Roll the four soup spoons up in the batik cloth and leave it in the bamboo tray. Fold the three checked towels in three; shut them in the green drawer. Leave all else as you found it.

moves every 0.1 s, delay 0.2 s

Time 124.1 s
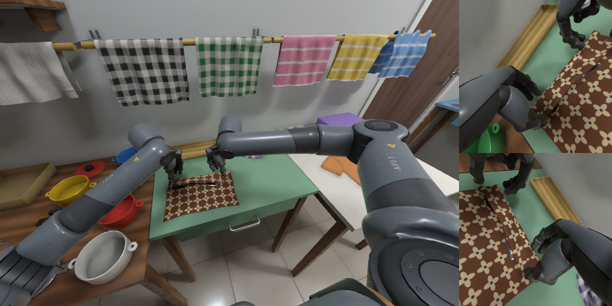C540 R492618364516597482441525577039t517519624i526574625m506575625r487540567e582552319 L447617353499597477494477403040t517481624i526425625m506425624r487460567e402589266 E483540

R495506495503503496500 L503507496500494500500
R496505496502503497500 L502505497500496500500
R498504497501502498500 L501504497500497500500
hold
hold
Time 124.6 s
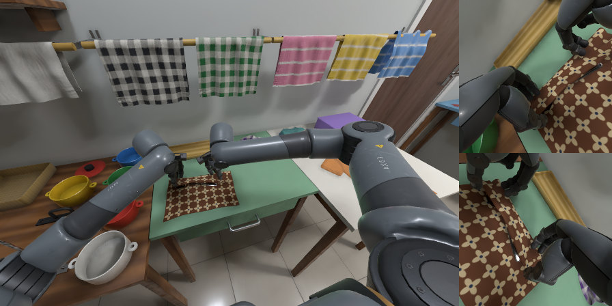C540 R490621362522596485447525581039t517519624i526574625m506575625r487540567e578554320 L448621351501597477504477403040t517481624i526425625m506425624r487460567e402592264 E483540

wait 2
R500501500
L500501500
R500502499 L501502500
R499502499 L501502500
R499502500 L500502500
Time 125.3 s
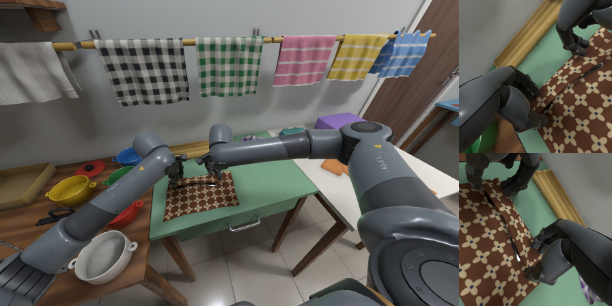C540 R489622362522596485448525581039t517519624i526574625m506575625r487540567e577554321 L448621351502597477505477403040t517481624i526425625m506425624r487460567e402592264 E483540

R500502500 L500502500
R501502500 L500502500
R500502500 L500502500
R500502500 L500502500
R500502500 L500502500
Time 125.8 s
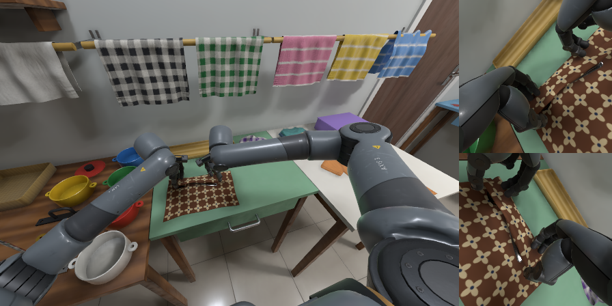C540 R489623362522596485447525581039t517519624i526574625m506575625r487540567e577555321 L448623351502597477505477403040t517481624i526425625m506425624r487460567e402592264 E483540

R500502500 L500502500
R500502500 L500502500
R500502499
R500502499 L500501499e498497500
R500502500 L500502499
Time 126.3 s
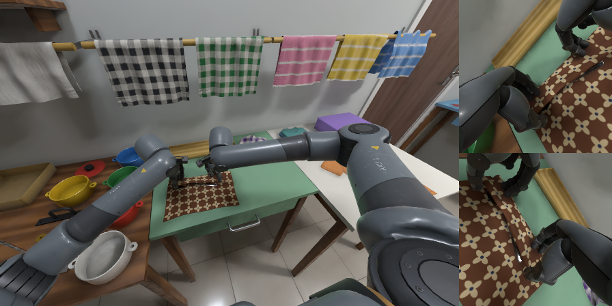C540 R489624362522596485447525581039t517519624i526574625m506575625r487540567e577555321 L448624351502597477505477403040t517481624i526425625m506425624r487460567e402593264 E483540

hold
L500501500
R500501500
hold
L500500500
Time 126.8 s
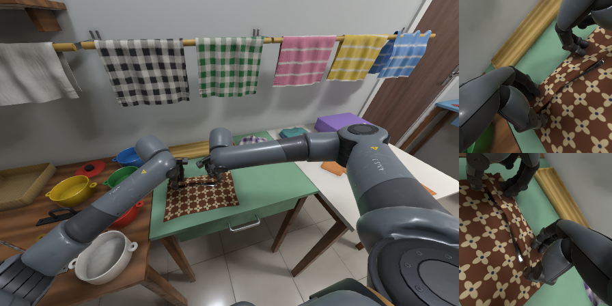C540 R489625362522596485447525581039t517519624i526574625m506575625r487540567e577556321 L448625351502597477505477403040t517481624i526425625m506425624r487460567e402592263 E483540

hold
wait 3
R501500498 L501500499
R501500497 L501500498
R501499497 L501500496
R502499496 L501500495
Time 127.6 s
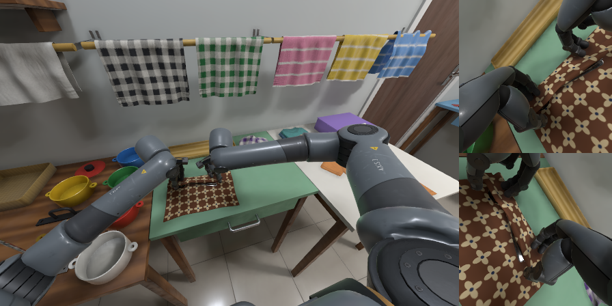C540 R489625361522596485447525581039t517519624i526574625m506575625r487540567e577556321 L448625351502597477505477403040t517481624i526425625m506425624r487460567e402593263 E483540

R502499495 L501500495
R501499495 L501499495
R501499495 L501499495
R501500495 L501500496
R501500496 L501500496
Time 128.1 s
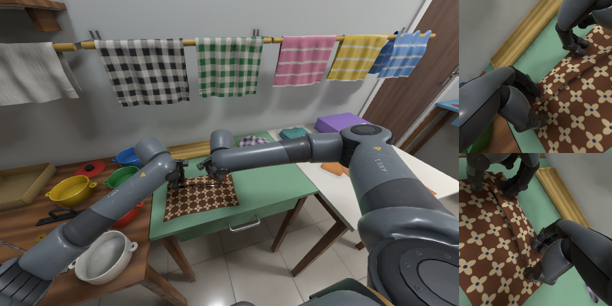C540 R490625359522596485447525581039t517519624i526574625m506575625r487540567e578556320 L449625348502597477505477403040t517481624i526425625m506425624r487460567e401593262 E483540

R502499496 L501499496
L501499497
R501499498 L501500498
R500500499
hold
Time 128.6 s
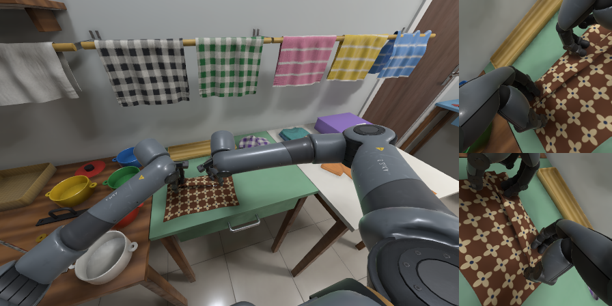C540 R491625357522596485447525581039t517519624i526574625m506575625r487540567e579556320 L449624346502597477505477403040t517481624i526425625m506425624r487460567e401594261 E483540

hold
hold
R500500499 L500499499
R501500497 L500499498
R501500496 L501500497
R501500495 L502500496
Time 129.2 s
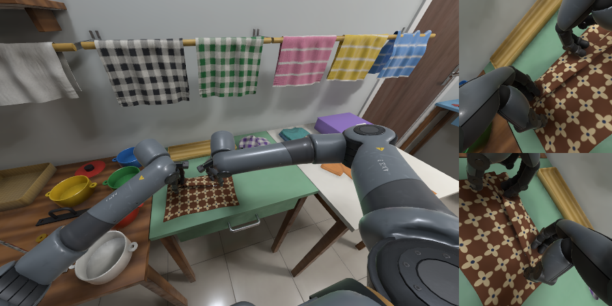C540 R491625357522596485447525581039t517519624i526574625m506575625r487540567e580556320 L450624346501597477505477403040t517481624i526425625m506425624r487460567e401594261 E483540

R502501495 L502501495
R502501495 L501501495
R502501495 L501501495
R502501495 L501501496
R502501495e502498499 L502502496
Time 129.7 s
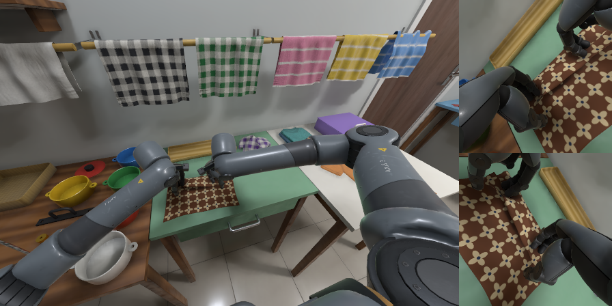C540 R491625354522596485447525581039t517519624i526574625m506575625r487540567e581556319 L450625343501597477505477403040t517481624i526425625m506425624r487460567e400595259 E483540

R501501495e500498500 L502502495
R501501496e500499500 L501503495
R501502497e502501499 L501503496
R501501498e500500500 L501502498
L501501499
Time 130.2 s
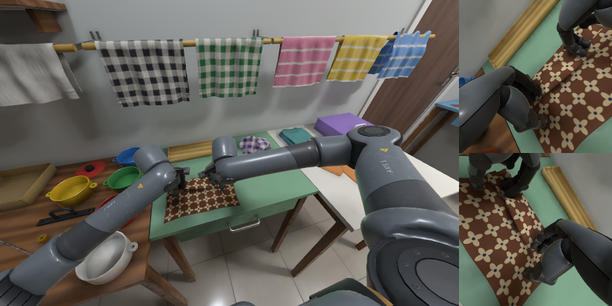C540 R492626352522596485447525581039t517519624i526574625m506575625r487540567e582556319 L451626341501597477505477403040t517481624i526425625m506425624r487460567e400596258 E483540

R500500499 L500501499
hold
hold
L500500500i500499500
Lm500499500
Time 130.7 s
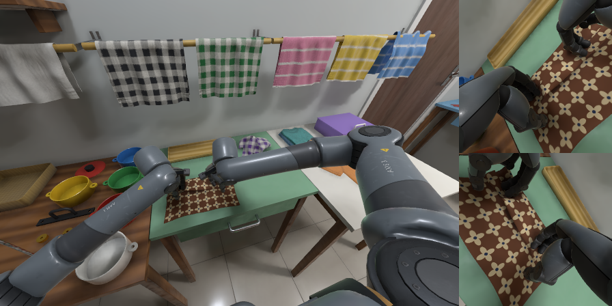C540 R492626351522596485447525581039t517519624i526574625m506575625r487540567e582556319 L451626341501597477505477403040t517481624i526425625m506425624r487460567e400596257 E483540

R500500502 L500500502
R499499504 L499499503
R498499506 L498498505
R497499507 L498498507
R497499507 L498499508
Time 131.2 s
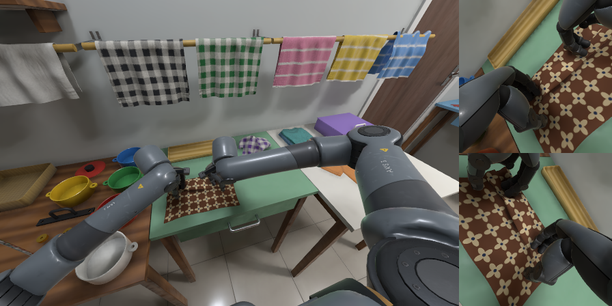C540 R492626352522596485447525581039t517519624i526574625m506575625r487540567e582556319 L451626342501597477505477403040t517482624i526425625m506425624r487460567e400596258 E483540

R498499507 L498499508
R498499507 L498499508i500501500
R497499508 L498499508
R497499508 L497499507
R498500508 L497500507
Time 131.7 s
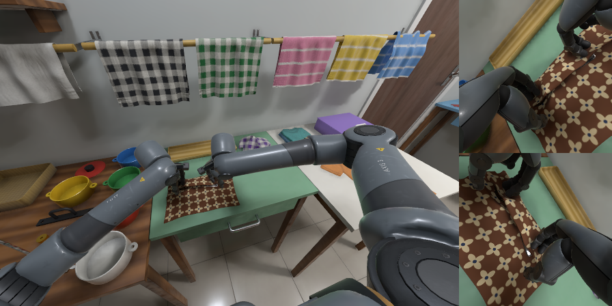C540 R491626356522596485448525581039t517519624i526574625m506575625r487540567e580556320 L450626346502597477505477403040t517482624i526425625m506425624r487460567e401594260 E483540

R498500508 L498500508
R497500508 L498500508
R497500508 L498500507
R497500508 L498500506
R498500507 L498500506m500500501
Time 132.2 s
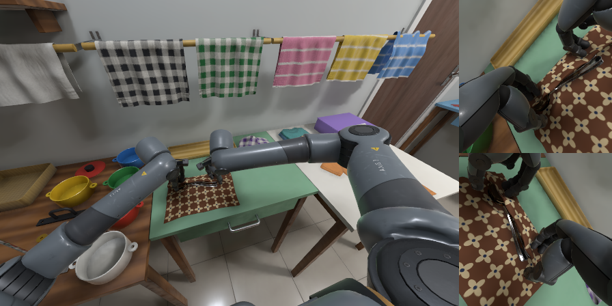C540 R489626361522596485447525581039t517519624i526574625m506575625r487540567e577556321 L448625350501597477505477403040t517482624i526425625m506425624r487460567e402593263 E483540

R498500506 L498501506
R499500505 L498501504i500499500
R499500503 L499500502
Lm500500499
hold
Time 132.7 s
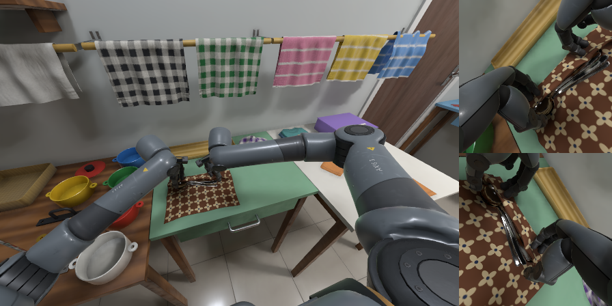C540 R488626364522596485447525581039t517519624i526574625m506575625r487540567e575557321 L447626353502597477505477403040t517482624i526425625m506425625r487460567e403592264 E483540

L500500500
hold
hold
R500500502 L500500501
R499501504 L499500503
R498501505 L499501505
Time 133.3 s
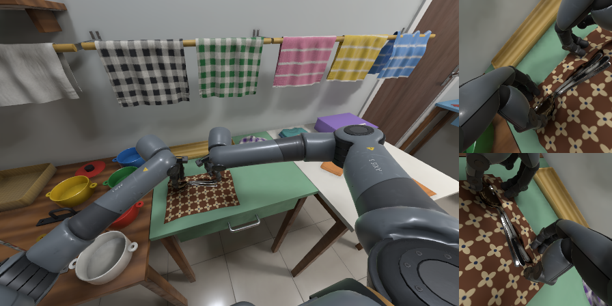C540 R488626364522596485447525581039t517519624i526574625m506575625r487540567e575557321 L447626353502597477505477403040t517482624i526425625m506425624r487460567e403592264 E483540

R498500506 L498501506
R498500507 L498500506
R497500507 L498500506t500499500
R497500507 L499500507i500501500
R498500507t500502500i500498500m500497500 L498499507t500497500i500502500m500502500
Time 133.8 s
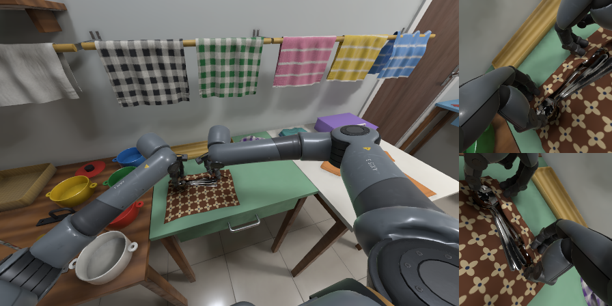C540 R488626367522596485448525581039t517519624i526574625m506575625r487540567e574557322 L446626356502597477505477403040t517482624i526425625m506425624r487460567e404592266 E483540

R498500507t500505500i500497500m500498500r500500499 L498499506t500497500i500501500m500501500
R498499507t500503500r500500499 L497499505t501489498i500505499m500505499r500500498
R498498507t500504500i500497500m500498500 L496499505t500497500i500504500m500504500r500500499
R499498507t501511498i499494499m500494499r500500498 L497498505t500495499i500503500m500503500
R500499508t500503500i500496500m500496500r500500501 L497498506t501485496i499508499m500507498r500500498
